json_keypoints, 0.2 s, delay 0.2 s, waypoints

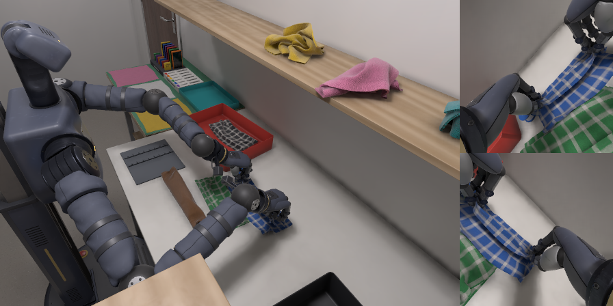R 569 -411 857, 17 1 -98, 96 23 17, 0, tips 16 40 124, 22 50 126, 7 47 125, -13 47 122, -27 49 110. L 562 -237 858, 18 0 -98, -96 20 -17, 0, tips 14 -41 125, 22 -51 126, 2 -50 125, -12 -47 121, -27 -49 109. Base. Camera 154 -889 1588, 37 69 -62, 89 -47 1
{"right": {"points": [547.7, -411.6, 975.0, 559.1, -412.9, 855.2, 578.3, -408.3, 858.6], "thumb": [16.0, 39.7, 123.9], "index": [22.0, 50.0, 125.6], "middle": [6.7, 47.3, 125.1], "ring": [-12.6, 47.0, 121.7], "little": [-27.2, 49.1, 109.6]}, "left": {"points": [540.5, -237.1, 976.4, 552.0, -234.5, 856.6, 571.3, -238.6, 860.0], "thumb": [13.8, -40.8, 125.3], "index": [22.4, -50.8, 125.8], "middle": [2.5, -49.5, 125.5], "ring": [-12.4, -47.1, 121.5], "little": [-27.2, -49.2, 109.3]}, "base": [0.0, 0.0, 0.000]}

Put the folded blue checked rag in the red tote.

{"right": {"points": [552.6, -411.5, 969.2, 556.0, -413.3, 848.8, 575.3, -408.7, 851.0], "thumb": [19.5, 72.7, 106.7], "index": [18.5, 31.4, 116.1], "middle": [4.9, 37.6, 119.6], "ring": [-12.6, 47.1, 121.6], "little": [-27.1, 49.0, 109.6]}, "left": {"points": [544.0, -238.3, 969.4, 547.3, -235.9, 849.0, 567.6, -240.2, 851.3], "thumb": [19.8, -78.6, 104.9], "index": [18.6, -29.4, 116.2], "middle": [4.7, -40.3, 120.4], "ring": [-12.4, -47.0, 121.5], "little": [-27.1, -50.0, 109.3]}, "base": [0.0, 0.0, 0.001]}
